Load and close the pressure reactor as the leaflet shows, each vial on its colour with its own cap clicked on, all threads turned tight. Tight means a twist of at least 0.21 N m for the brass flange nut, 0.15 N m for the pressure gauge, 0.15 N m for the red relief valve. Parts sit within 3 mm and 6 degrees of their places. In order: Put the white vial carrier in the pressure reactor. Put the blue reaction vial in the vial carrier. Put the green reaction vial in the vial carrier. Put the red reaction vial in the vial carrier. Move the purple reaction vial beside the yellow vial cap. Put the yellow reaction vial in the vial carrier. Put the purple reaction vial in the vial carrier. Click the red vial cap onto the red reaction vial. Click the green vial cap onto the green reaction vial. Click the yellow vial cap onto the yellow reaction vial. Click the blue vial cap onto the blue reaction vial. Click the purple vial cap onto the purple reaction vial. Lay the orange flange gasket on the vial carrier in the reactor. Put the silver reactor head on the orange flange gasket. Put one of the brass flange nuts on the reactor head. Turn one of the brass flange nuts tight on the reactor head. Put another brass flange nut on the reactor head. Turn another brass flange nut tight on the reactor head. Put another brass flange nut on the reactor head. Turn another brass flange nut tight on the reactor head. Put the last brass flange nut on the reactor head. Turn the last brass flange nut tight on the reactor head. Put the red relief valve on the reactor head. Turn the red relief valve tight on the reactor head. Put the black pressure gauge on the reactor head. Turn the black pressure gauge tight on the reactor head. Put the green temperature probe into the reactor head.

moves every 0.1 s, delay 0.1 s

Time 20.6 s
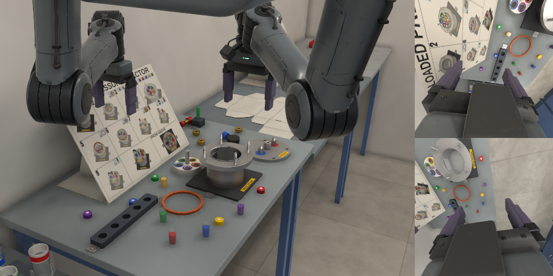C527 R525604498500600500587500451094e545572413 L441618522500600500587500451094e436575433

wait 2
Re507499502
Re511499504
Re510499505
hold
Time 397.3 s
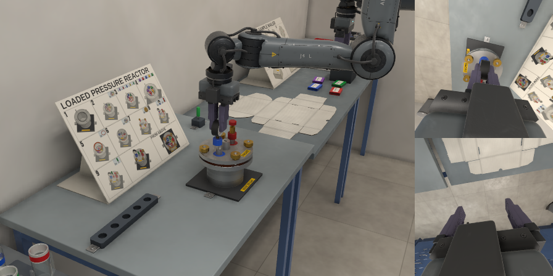C527 R620611644500600500547500588094e703559612 L509630521500600499411500546017e597576508

hold
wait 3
L502500508
L503501515
L503505514501501500500
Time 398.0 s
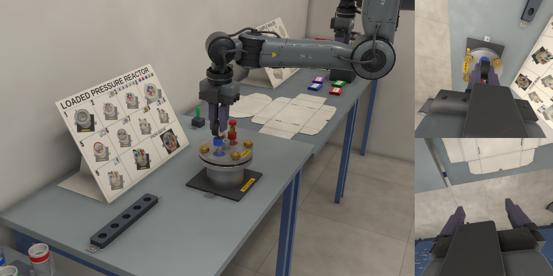C527 R620611644500600500547500588094e703559612 L509631523500600500411500546017e597576508

L502510508
L501511504
L500509502
L500506500
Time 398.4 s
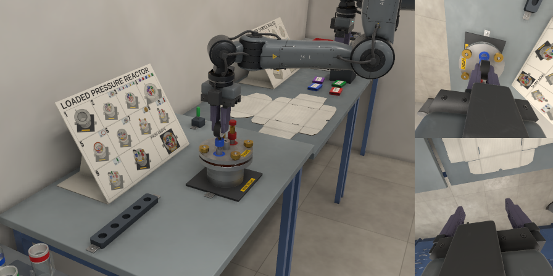C527 R620611644500600500547500588094e703559612 L510634527500600500412500547017e598576510

L500503500
L500502500
hold
hold
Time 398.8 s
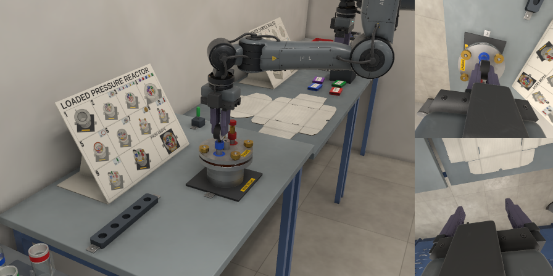C527 R620611644500600500547500588094e703559612 L510636527500600500412500547017e598576510

L501502500500514501500
L501502500500529501500
L501502500500541501500
L501502500500549501500
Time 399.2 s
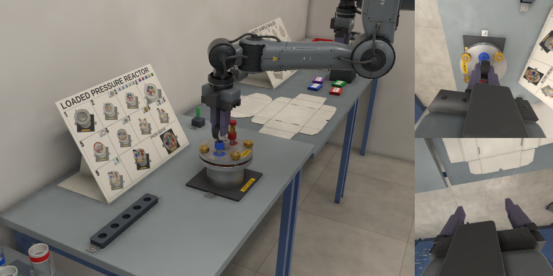C527 R620611644500600500547500588094e703559612 L510636527500600500424500564017e598576510

L500502499500553501500
L500502499500555501500
L500502499500555501500
L500502499500554501500
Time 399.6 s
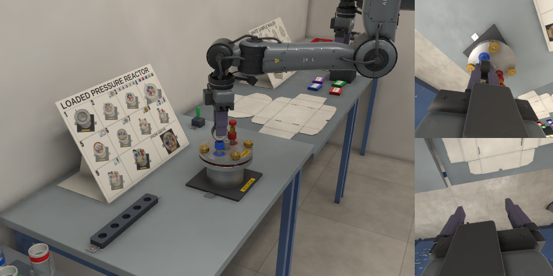C527 R620611644500600500547500588094e703559612 L510636527500600500491500600017e599576511

L500502499500554501500
L499502499500554501500
L499502499500554501500
L499502499500554501500
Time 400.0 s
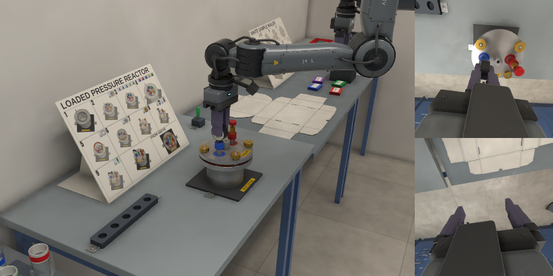C527 R620611644500600500547500588094e703559612 L510636526500600500559500581017e598576513

L499502499500554501500
L499502500500554501500
L499502500500554500500
L499502500500555500500
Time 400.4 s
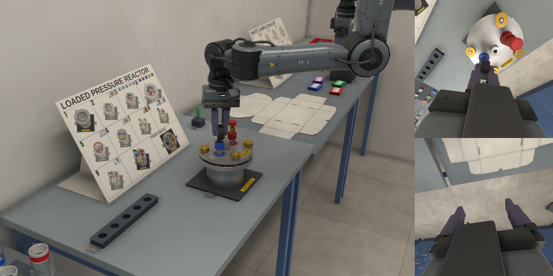C527 R620611644500600500547500588094e703559612 L510636526500600500599500511017e594576514

L499502500500555500500
L499502500500554501500
L499502501500554501500e494500496
L499502501500554500500e499501496
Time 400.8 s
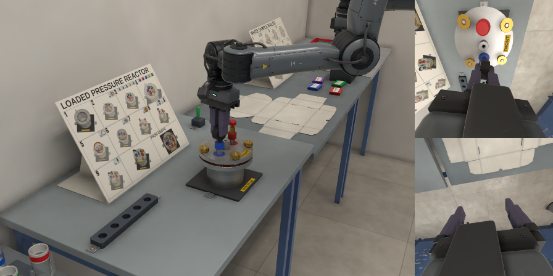C527 R620611644500600500547500588094e703559612 L510636526500600500568500427017e589576515

L499502501500554500500e501500495
L499502501500554501500e500500495
L500502501500555501500e499501496
L500502501500555501500e499501495
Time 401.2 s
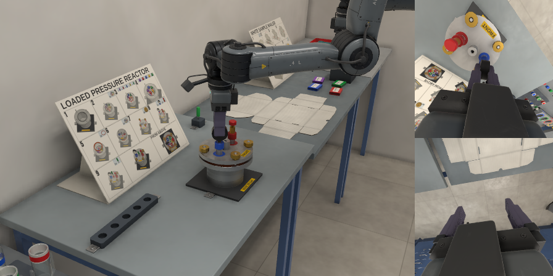C527 R620611644500600500547500588094e703559612 L509636527500600500504500400017e589576515

L500502501500554501500e497500494
L500502501500551501521e495500494
L500502501500538501500
L500502501500523501539e499500493
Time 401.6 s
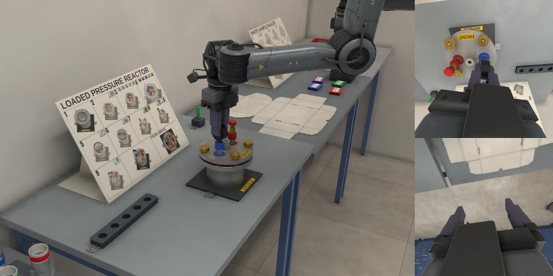C527 R620611644500600500547500588094e703560612 L510636527500600500429500429017e587576516

L500502501500511501500
L500502500500504501500
hold
hold
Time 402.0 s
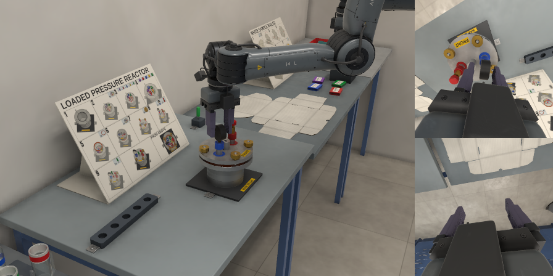C527 R620611644500600500547500588094e703560613 L510637528500600500411500454043e586576515

hold
hold
hold
L500500500500486500500
L499500500500470500500
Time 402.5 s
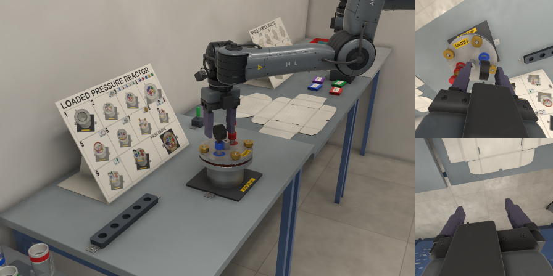C527 R620611644500600500547500588094e703560613 L510637527499600500411500454056e586576514

L499500500500458500500
L500500500500450500500
L500500499500447500500
L500500499500446500500
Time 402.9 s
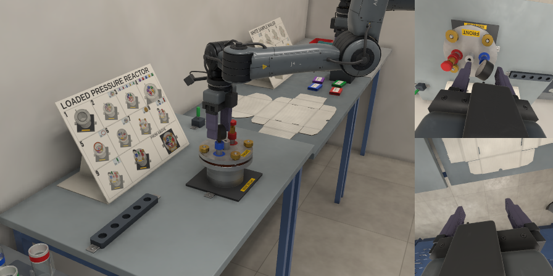C527 R620611644500600500547500588094e703560612 L509637527500600500453500411056e590576514

L500500499500445500500
L500500499500446500500
L500500499500446501500
L500499499500446501500
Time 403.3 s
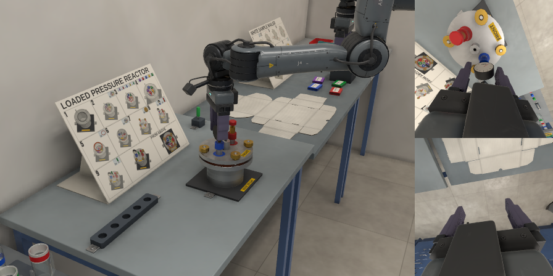C527 R620611644500600500547500588094e703560612 L509637527500600500535500406056e595576514

L501500499500446500500
L501500500500446500500
L501500500500446500500
L501500500500446500500
